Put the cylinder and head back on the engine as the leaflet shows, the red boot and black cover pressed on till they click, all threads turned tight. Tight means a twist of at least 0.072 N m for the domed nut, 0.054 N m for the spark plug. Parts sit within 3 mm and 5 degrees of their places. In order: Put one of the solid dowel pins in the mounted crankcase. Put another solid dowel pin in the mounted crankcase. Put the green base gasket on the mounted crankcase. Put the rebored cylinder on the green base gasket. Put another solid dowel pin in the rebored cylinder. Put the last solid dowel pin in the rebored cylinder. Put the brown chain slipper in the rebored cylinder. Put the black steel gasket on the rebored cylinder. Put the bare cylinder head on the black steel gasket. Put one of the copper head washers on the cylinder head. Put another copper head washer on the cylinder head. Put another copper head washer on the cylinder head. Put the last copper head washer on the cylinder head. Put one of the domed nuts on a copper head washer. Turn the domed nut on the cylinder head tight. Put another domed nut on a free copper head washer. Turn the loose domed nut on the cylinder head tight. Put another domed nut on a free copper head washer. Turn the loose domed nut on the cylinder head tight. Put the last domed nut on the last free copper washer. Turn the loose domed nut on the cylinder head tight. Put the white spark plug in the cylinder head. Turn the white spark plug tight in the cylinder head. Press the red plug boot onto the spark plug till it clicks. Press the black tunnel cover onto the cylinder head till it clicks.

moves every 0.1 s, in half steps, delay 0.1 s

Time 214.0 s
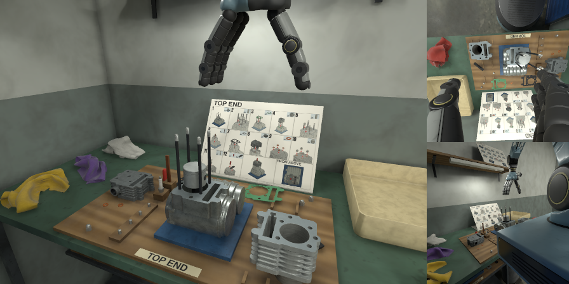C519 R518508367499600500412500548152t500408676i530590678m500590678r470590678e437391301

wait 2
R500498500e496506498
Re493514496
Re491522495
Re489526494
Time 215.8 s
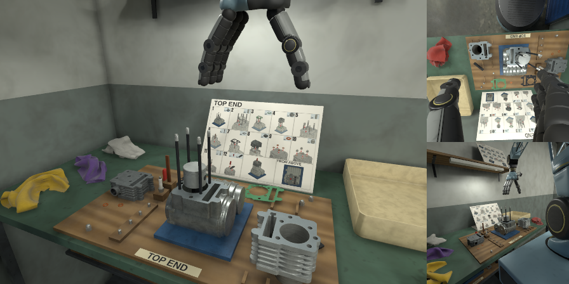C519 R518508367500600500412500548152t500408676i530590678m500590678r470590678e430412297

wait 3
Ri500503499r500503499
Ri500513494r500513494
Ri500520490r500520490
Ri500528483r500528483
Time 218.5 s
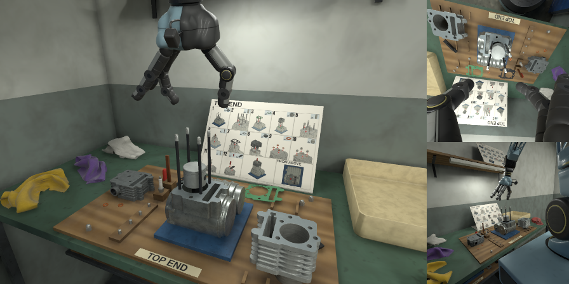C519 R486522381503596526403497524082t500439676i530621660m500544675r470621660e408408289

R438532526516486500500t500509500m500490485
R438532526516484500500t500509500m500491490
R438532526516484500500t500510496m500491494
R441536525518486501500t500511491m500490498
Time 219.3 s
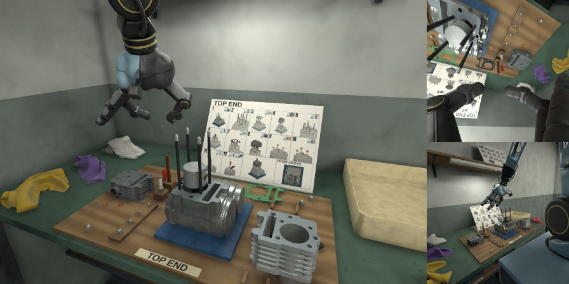C519 R462537392496589546400495503032t500464659i530621660m500520660r470621660e404408288

R458558518512490502500t500507499
R471548511508494502500t500506501
R485526506504496500500t500505501
R495508502t500506500
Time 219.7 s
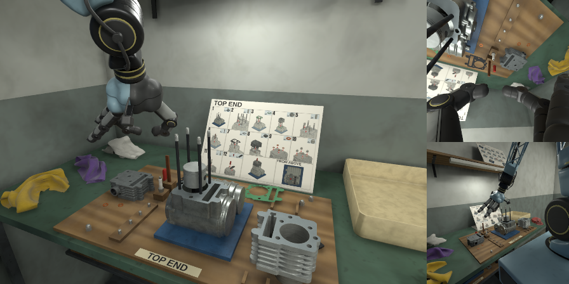C519 R455546394493586551400494497022t500472658i530621660m500518660r470621660e409408291

R499504502t500506500
R499506502t500506500
R498506499t500505500
R498506499t500501499m500497499
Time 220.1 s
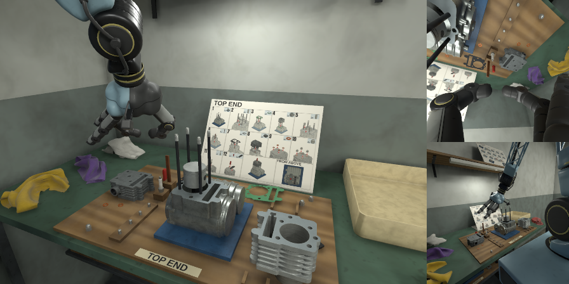C519 R455547395493586551400494497016t500478658i530621660m500518660r470621660e410408292

R497504501t500503498i500501499m500493497r500501499
R497506501502498501500t500500499i500504497m500499500r500504497
R497508501t500501500i500505496m500503501r500505496
R498510499t500501501i500504496m500504502r500504496
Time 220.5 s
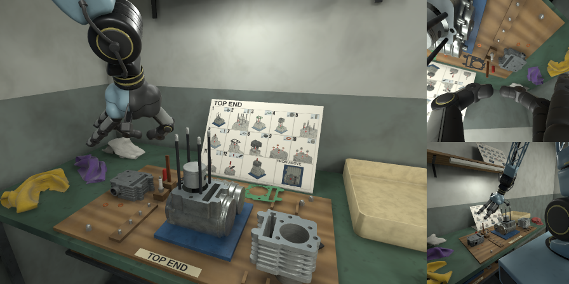C519 R454548395492585552400493496012t500479657i530623658m500515659r470623658e411408292

R499510502e514504496
R497508501i500501499r500501499e515504493
R500506500i500504496r500504496e518504492
R497502501e519500490
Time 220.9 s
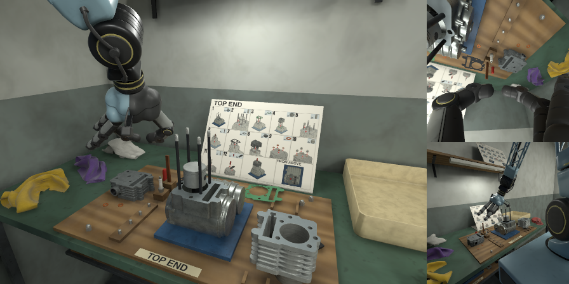C519 R454550395492585552400493496013t500480658i530622659m500517660r470622659e413409292

R496504503i500504496r500504496e522502489
Re520502488
R497504501502498501500
R497504501
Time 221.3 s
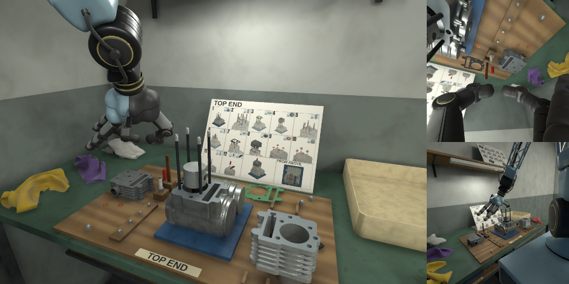C519 R454551395492585552400493496013t500480658i530622659m500517660r470622659e416409290

R499506502e519502494
R496506503e519502494
R499506502e517502493
Re515502494
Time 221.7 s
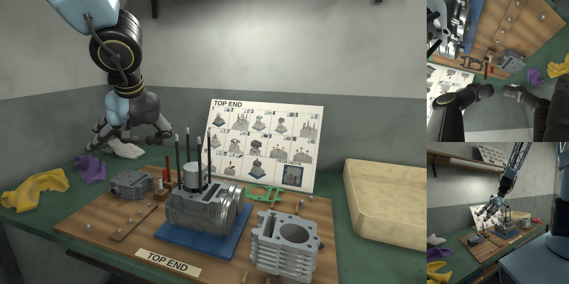C519 R453552395492585552400493495013t500480658i530622659m500517660r470622659e419410289

R497504501
R500504500503500499500
R496520503e542506493
R494540503502498501500e588518489
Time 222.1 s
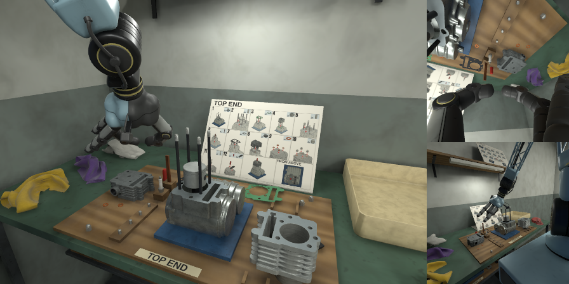C519 R453554396492584553400494495013t500480658i530622659m500517660r470622659e424410288

R491558504502498501500
R494568503502498501500
R495570502
R500574500
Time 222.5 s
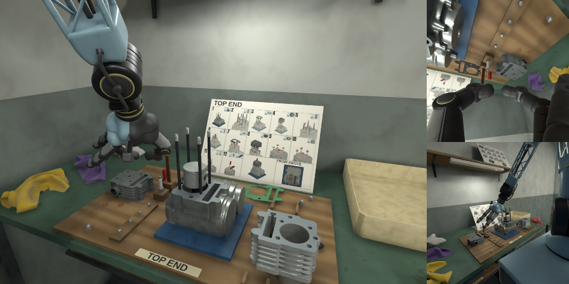C519 R451567396491584554400493493013t500480658i530622659m500517660r470622659e448418288

R501576498
R500576500e613564518
R500572500e596562525
R498566499e574554531
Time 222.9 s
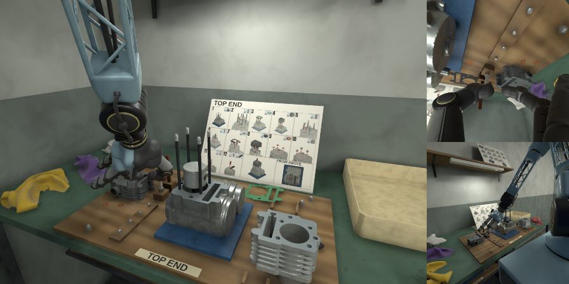C519 R451582396490584554400493493013t500480658i530622659m500517660r470622659e471431292

R498560499e557546533
R501552498e543538530
R501542498e530530528
R500532500e522522523
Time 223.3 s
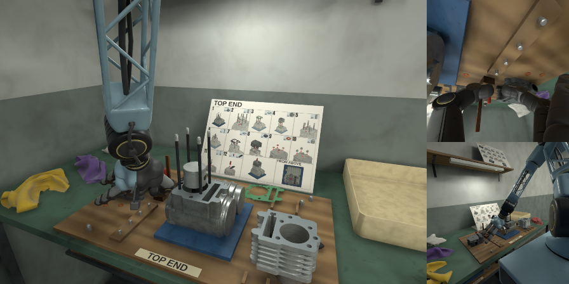C519 R451593396490584554400493493013t500480658i530622659m500517660r470622659e482439298

R500522500e513514518
R500512500e505506512
Re500500504
hold
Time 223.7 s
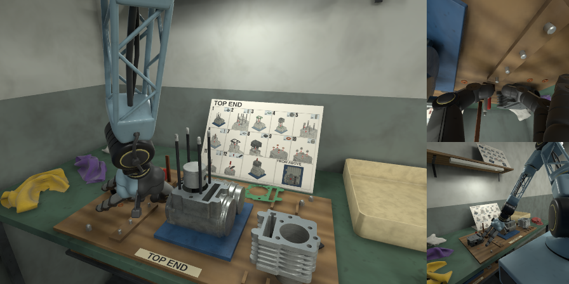C519 R451596396490584554400493493013t500480658i530622659m500517660r470622659e484441301

R501500498
hold
hold
R500506500e504504505
R499516502502500501500e512514511
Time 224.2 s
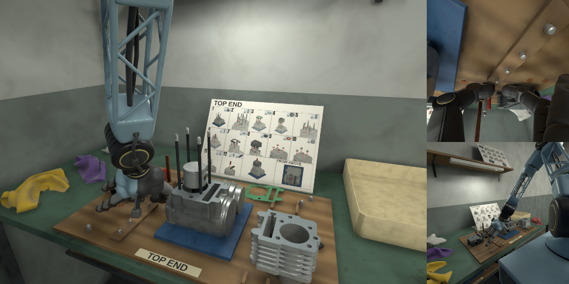C519 R451596396491584554400493493013t500480658i530622659m500517660r470622659e484442301

R499522502
R500522500
R498516499
hold
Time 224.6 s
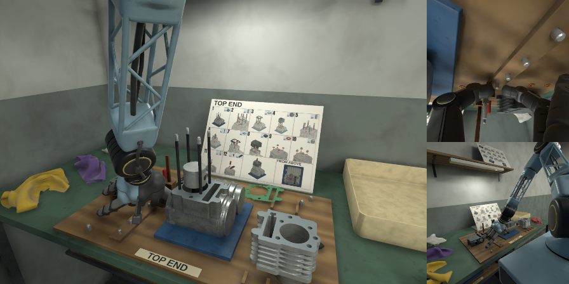C519 R451600396490583554401493493013t500480658i530622659m500517660r470622659e487446303

hold
Ri500502498r500502498
R500500500t500504500m500496500
Rt500505500m500495500
Ri500503497m500495500r500503497
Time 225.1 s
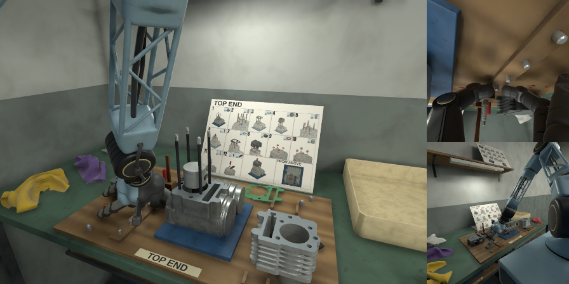C519 R451600396490583554400493493010t500482658i530621660m500515660r470621660e487446303

Rt500504500m500495500
Rt500504500m500495500
Rt500504500m500495500
Rt500499499m500499499
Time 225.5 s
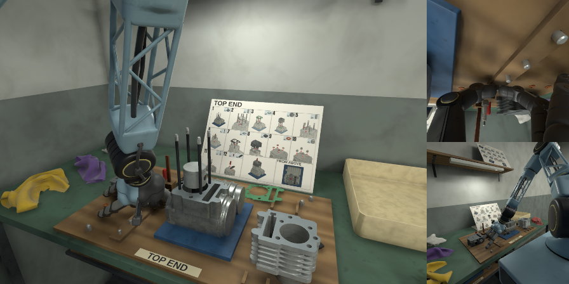C519 R451600396490583554400493493001t500486658i530620661m500510660r470620661e487446303

Rt500503497i500502498m500494496r500502498
Rt500506495i500499501m500489492r500499501
Rt500508495i500495504m500487492r500495504
Ri500493505r500493505
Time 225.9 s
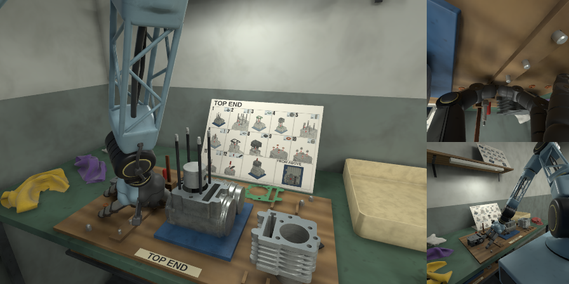C519 R451601396490583554401493493001t500486658i530619662m500510660r470619662e487446303

Rt500509495i500492506m500486492r500492506
Ri500492505r500492505
Ri500492505r500492505
hold
